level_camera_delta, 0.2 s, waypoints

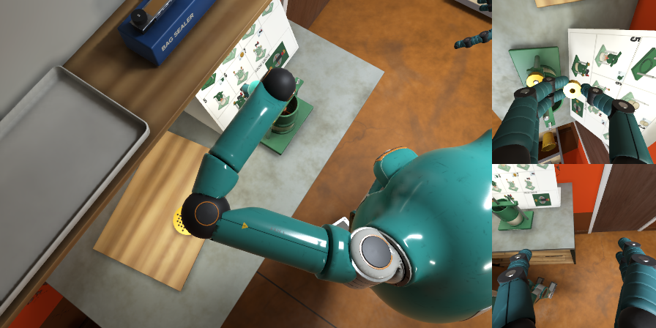R 564 735 603, -59 71 40, 56 0 83, 126, tips 0 -75 146, 12 74 147, -12 74 147. L 16 855 446, -18 93 32, -75 -34 57, 18, tips 0 17 145, 12 -16 146, -12 -19 146. Base. Camera 1048, -1 95 30, 100 1 0

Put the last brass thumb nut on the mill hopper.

R500500500t500500500i500500500m500500500 L529484520499463485485t500490496i500505498m500510496 B500500500
